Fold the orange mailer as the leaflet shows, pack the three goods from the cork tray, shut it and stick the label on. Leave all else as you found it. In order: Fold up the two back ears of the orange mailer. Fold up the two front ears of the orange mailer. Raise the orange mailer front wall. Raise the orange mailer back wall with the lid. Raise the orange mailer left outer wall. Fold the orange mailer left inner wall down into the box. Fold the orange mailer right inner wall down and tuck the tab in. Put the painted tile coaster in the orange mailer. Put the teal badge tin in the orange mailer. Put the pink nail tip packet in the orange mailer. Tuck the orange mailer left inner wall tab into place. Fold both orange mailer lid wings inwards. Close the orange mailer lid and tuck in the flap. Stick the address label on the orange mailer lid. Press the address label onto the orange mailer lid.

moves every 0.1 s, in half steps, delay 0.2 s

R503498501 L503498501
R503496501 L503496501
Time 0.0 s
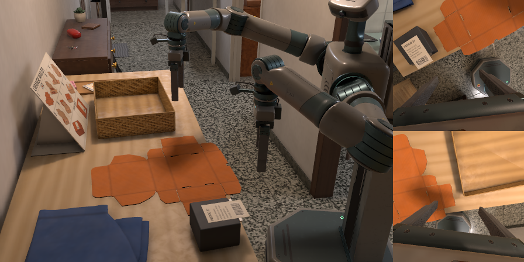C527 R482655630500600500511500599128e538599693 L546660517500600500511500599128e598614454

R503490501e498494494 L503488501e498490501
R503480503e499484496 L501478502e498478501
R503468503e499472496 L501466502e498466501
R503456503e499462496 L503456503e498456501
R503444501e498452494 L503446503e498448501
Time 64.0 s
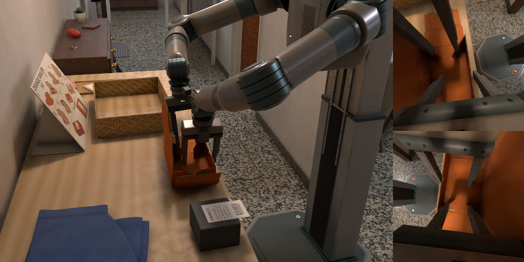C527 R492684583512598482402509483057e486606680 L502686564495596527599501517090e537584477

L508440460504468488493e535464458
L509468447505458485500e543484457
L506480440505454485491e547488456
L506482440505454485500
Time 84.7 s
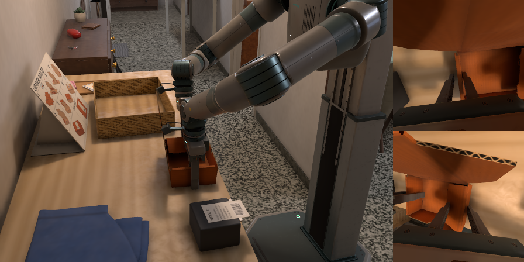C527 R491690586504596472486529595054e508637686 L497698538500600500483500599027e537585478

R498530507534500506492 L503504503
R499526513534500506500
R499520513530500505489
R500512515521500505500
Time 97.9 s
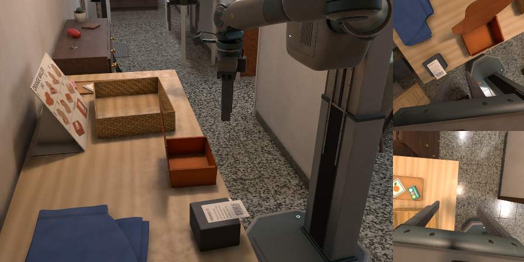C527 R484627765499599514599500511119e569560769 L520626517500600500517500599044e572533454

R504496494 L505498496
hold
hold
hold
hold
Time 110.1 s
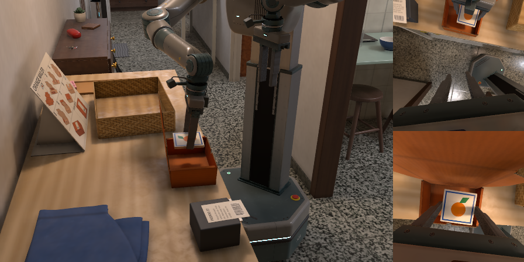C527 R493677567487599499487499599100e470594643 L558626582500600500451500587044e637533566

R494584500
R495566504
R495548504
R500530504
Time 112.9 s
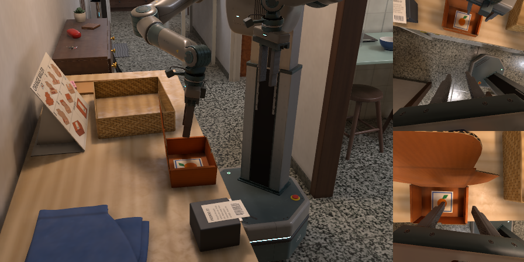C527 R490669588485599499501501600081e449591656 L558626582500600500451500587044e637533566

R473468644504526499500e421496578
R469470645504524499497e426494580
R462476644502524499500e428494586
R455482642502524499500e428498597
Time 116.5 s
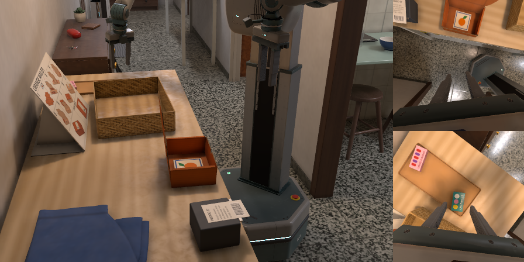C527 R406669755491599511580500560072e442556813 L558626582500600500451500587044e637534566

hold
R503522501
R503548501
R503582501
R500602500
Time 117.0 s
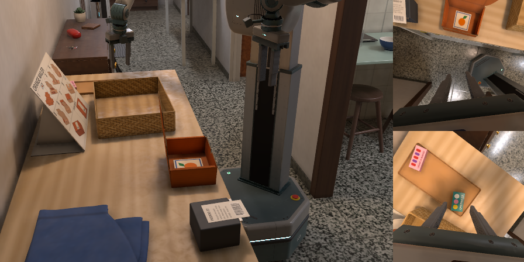C527 R406671755492599511580500560072e441557812 L558626582500600500451500587044e637534566

R502604499
R503594501
R503576501
R503560501
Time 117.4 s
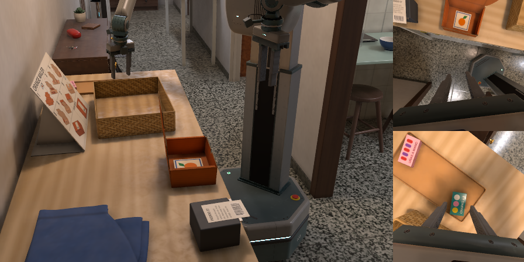C527 R406687755492599511580500560072e434562804 L557626582500600500451500587044e637534566

R503536501
R503518501
hold
hold
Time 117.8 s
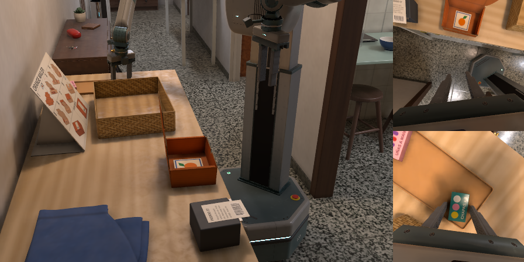C527 R406696755492599511580500560072e431566801 L558626582500600500451500587044e637534566

hold
R503498501500500500472
hold
hold
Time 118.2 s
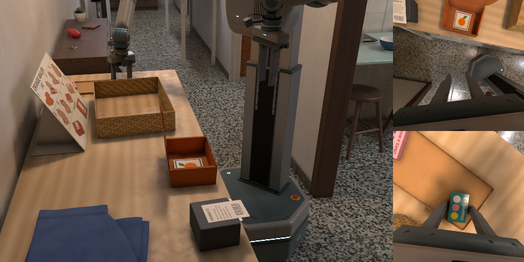C527 R406697755492599511580500560061e430566800 L558626582500600500451500587044e637534566

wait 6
R500498500
hold
hold
hold
R503472501
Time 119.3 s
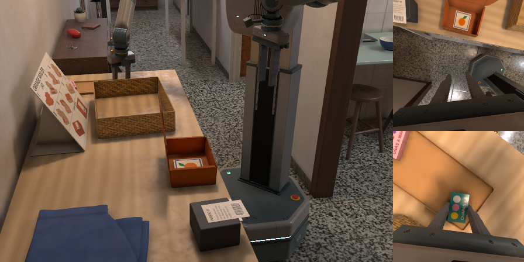C527 R406697755492599511580500560054e430566800 L558626582500600500451500587044e637534566

R503444501
R503406501e535468546 L503498501
R507380497e549466558
R516368481500498500500
R530372460500494500500
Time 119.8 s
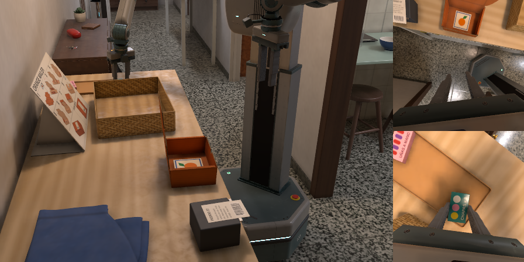C527 R406688755492599511580500560054e435561806 L557626582500600500451500587044e637534566

R548400432500488500500
R562434407500482500500
R574464387502480499500
R579482377502478499500
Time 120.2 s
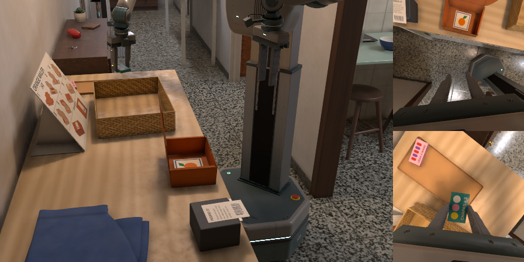C527 R410669748491599510577501563054e439559810 L558626583500600500451500587044e637534566

R582490375500478500500
R582492375500478500500
R582492375500478500500
R582492375499478498500e431550374
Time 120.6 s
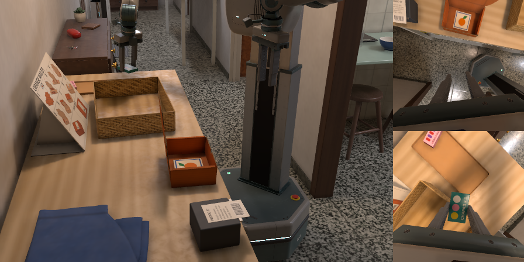C527 R422666728490599510569500572054e428566797 L557626582500600500451500587044e637534566

R582494375499476498500e437550361
R582492375500476500500
R582494375500476500500
R582492375498478501500
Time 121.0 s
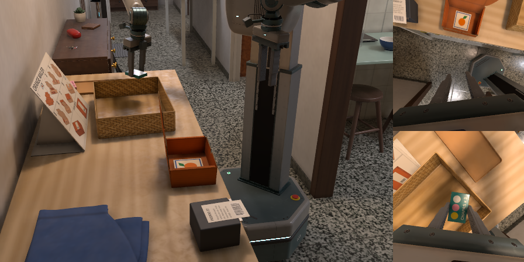C527 R434665707489599509560500580054e417574776 L557626582500600500451500587044e637533566

R582492375497478499500
R582492375497478499500e483538326
R582492375499478498500
R582492375500478500500
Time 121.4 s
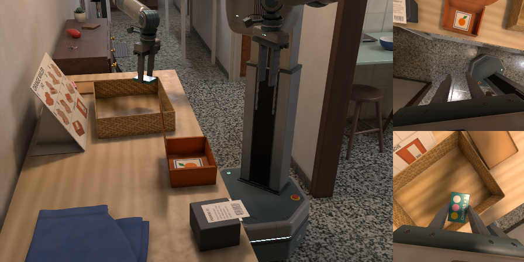C527 R447664687488599507549500587054e411583750 L558626582500600500451500587044e637533566

R582492375500478500500
R582492375498478501500
R580492376498478501500e535518338
R581494378498476501500e544512343
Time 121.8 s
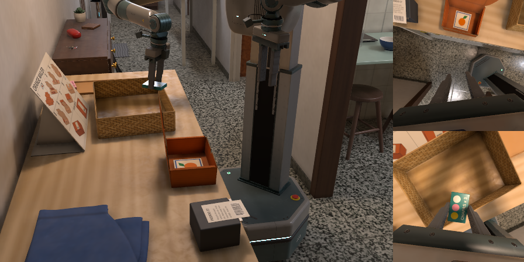C527 R459663666487599506538499593054e412588722 L558626582500600500451500587044e637533566

R581494378498476501500e552506348
R580494376497476499500
R577494373497478499500
R572498371497478499500
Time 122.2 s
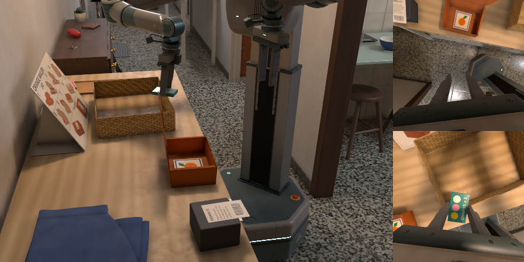C527 R471662645486599504525500597054e419589697 L558626582500600500451500587044e637533566

R564502368498480501500
R554508365498480501500
R545514362498482501500e577500399
R535518360497482499500e578498407
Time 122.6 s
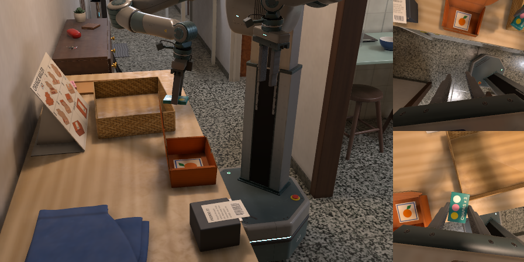C527 R483663621486599502512499599054e430590677 L558626582500600500451500587044e637533566

R528522358497482499500e580498413
R524524358497484499500
R522524358496484501500
R520524359496484501500
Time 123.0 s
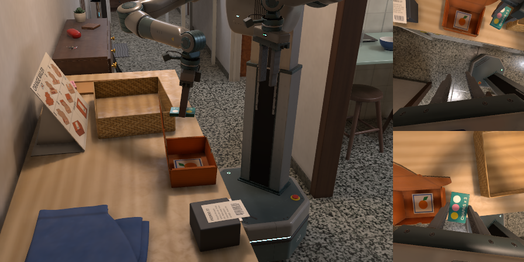C527 R488666601486599502504499600054e443590661 L558626582500600500451500587044e637533566

R520524359496484501500
R521526361496484500500
R519530368496484500500
R517534379496486501500
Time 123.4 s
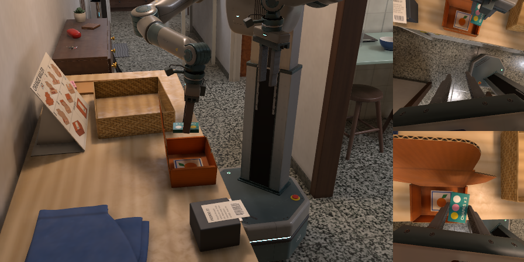C527 R491670577486599501495499600054e460591648 L558626582500600500451500587044e637533566

R512552405496488501500
R508576437
R500590468
R496592489496498501500
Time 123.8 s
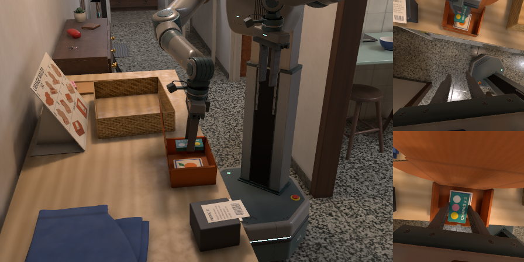C527 R494676558487599500487499599054e481594638 L558626582500600500451500587044e637533566

R493576498
R495560504
R498540505
R498520505
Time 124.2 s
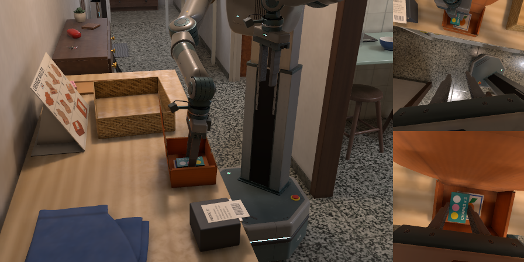C527 R494691555487599498486500599054e491601638 L558626582500600500451500587044e637533566

hold
hold
hold
R498498507500500500512
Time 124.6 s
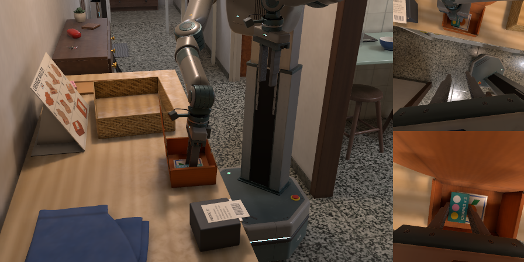C527 R494695555486599498486500599054e494602637 L558626582500600500451500587044e637533566

hold
hold
R500498504
R500492504
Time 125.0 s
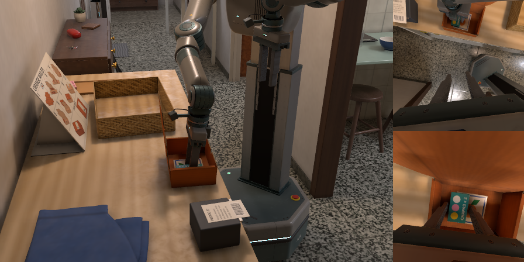C527 R494695555486599498486500599066e494602638 L558626582500600500451500587044e637533566

R500470504
R500440506e462468496
R499404509e438448496
R498388518500502500500
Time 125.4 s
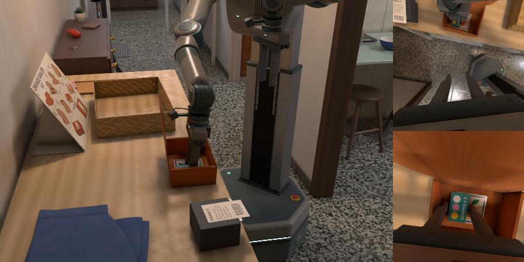C527 R494692555486599498486500599066e491601638 L558626582500600500451500587044e637533566

R492398546502508499500
R489422575502514499500
R483446605502520499500
R479458626502524499500e375490560
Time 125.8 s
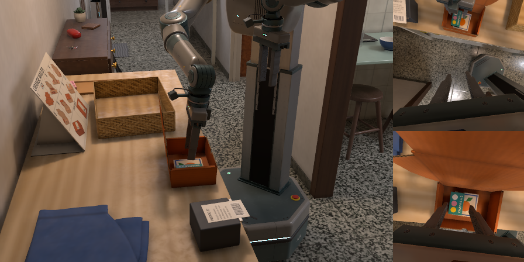C527 R493676560485599498489500599066e475592640 L558626582500600500451500587044e637533566

R476464641502526499500e378494567
R475468645502528499500e387496572
R477470649502528499500e396498575
R478470646502528499500
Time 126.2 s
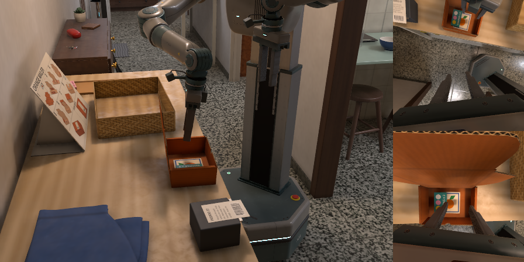C527 R490670580485599499502501600066e455591652 L558626582500600500451500587044e637533566

R476472647502528499500
R476472647504528499500
R467474646504528499500
R459476643504528499500e422502593
